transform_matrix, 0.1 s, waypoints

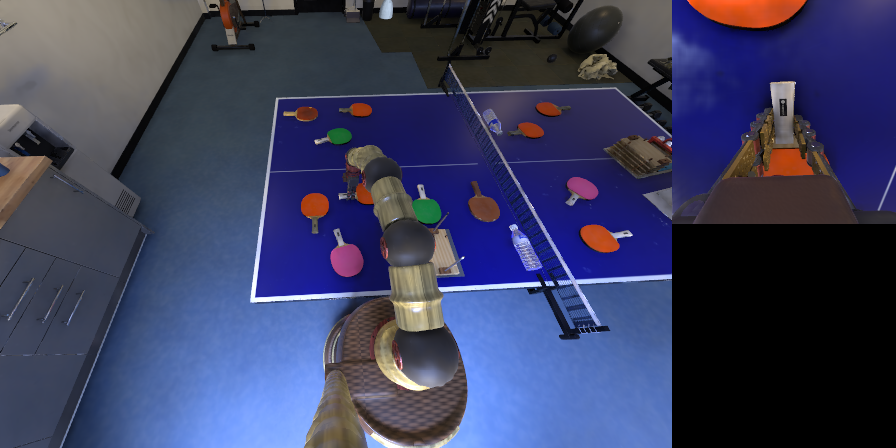R 804 73 26, 0 3 -100, 99 12 0, 29. Base. Head -3 60. Camera 50 190 1038, 49 -3 -87, -5 -100 0
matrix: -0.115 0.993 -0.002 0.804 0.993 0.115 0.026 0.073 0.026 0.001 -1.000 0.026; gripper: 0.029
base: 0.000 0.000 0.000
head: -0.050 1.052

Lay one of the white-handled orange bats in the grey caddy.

matrix: -0.108 0.994 -0.001 0.804 0.994 0.108 0.030 0.073 0.030 0.002 -1.000 0.047; gripper: 0.000
base: 0.000 0.001 0.000
head: -0.054 1.054
